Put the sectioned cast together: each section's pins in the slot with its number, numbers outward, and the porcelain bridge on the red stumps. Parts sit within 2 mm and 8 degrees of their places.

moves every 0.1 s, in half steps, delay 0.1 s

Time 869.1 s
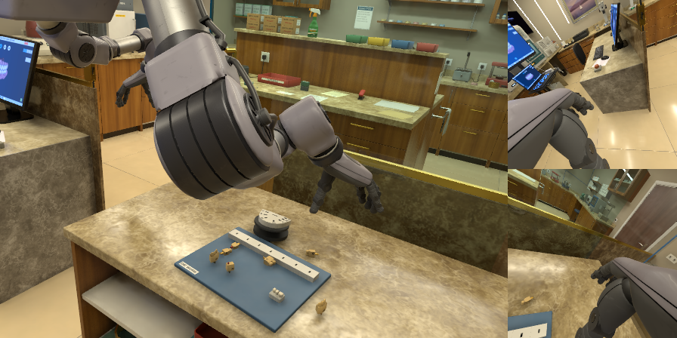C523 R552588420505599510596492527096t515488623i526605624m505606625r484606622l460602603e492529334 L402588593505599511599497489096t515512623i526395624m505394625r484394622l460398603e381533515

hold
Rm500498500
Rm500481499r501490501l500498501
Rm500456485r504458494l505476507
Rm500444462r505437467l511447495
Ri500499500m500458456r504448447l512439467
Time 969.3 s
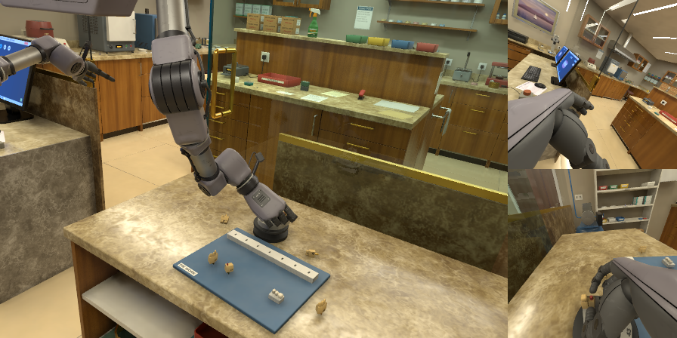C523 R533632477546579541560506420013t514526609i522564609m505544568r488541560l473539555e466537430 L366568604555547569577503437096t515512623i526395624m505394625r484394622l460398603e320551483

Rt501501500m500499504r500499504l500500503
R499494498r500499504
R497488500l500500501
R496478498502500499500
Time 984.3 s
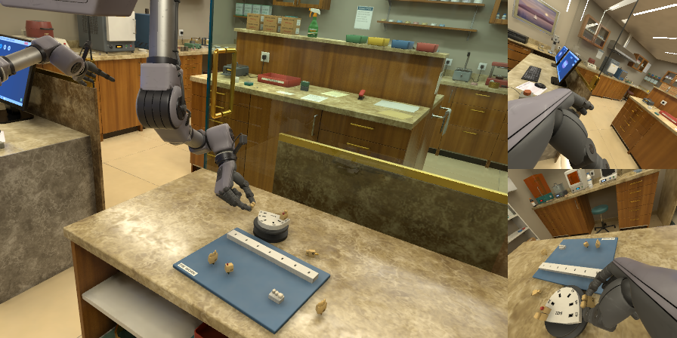C523 R508627485574564479451530419007t514531624i522560625m505545563r488543556l472540551e452554456 L366568604554547569578503437096t515512623i526395624m505394625r484394622l460398603e320551483

R508492501476486478500t503511497i499489496
R510494500477486480500t503506498i499494498
R508494501481488482500i500495498
R504496499487492487500m500500501r500500501
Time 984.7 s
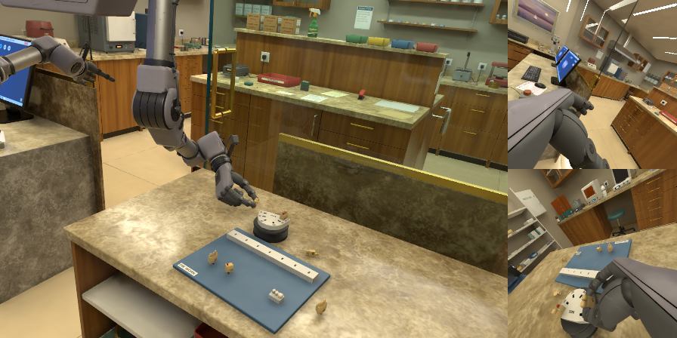C523 R510624485585547477464522409007t514530624i522561625m505545563r488543556l472540551e449556462 L366568604554547569578503437096t515512623i526395624m505394625r484394622l460398603e320551483

R503498500492496493500t502506499
hold
hold
hold
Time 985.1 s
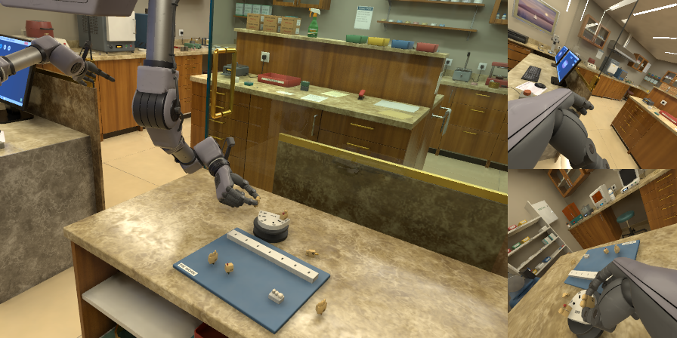C523 R511623486589541478469517407008t515530624i522561625m505545564r488543557l472540551e448557464 L366568604555547569578503437096t515512623i526395624m505394625r484394622l460398603e320551483

hold
hold
R513504497500498493500
R525508496499498486500
R533510497498498481500
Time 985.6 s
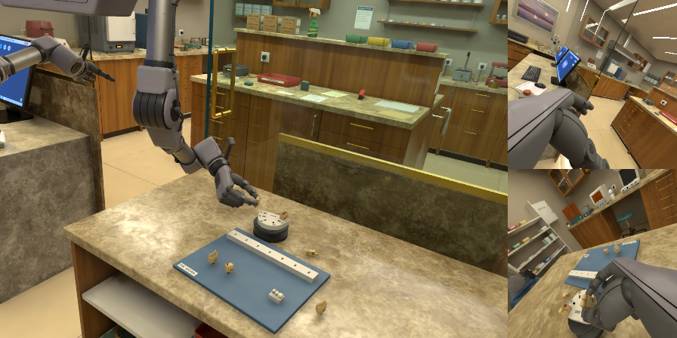C523 R512624485589539478469518407008t515530624i522561625m505545564r488543557l472540551e449557465 L366568604555547569577503437096t515512623i526395624m505394625r484394622l460398603e320551483

R530514500499498483500
R519516498499498488500
R506514498
R500512500t500506499m500500501r500499500l500500501
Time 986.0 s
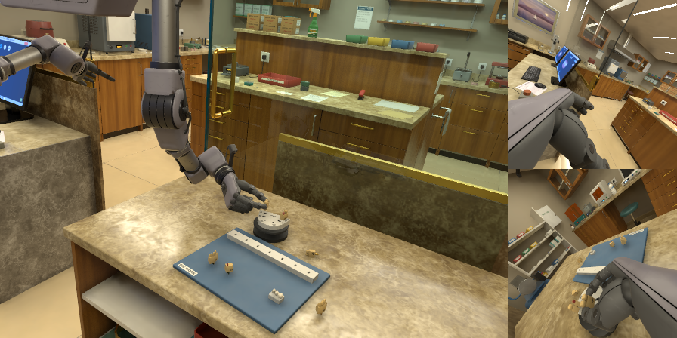C523 R518626485594528479473520406008t515530624i522561625m505545564r488543557l472540551e452558469 L366568604555547569577503437096t515512623i526395624m505394625r484394622l460398603e320551483

R500510500
R500508500
R500506500
Rt501507498i500494498
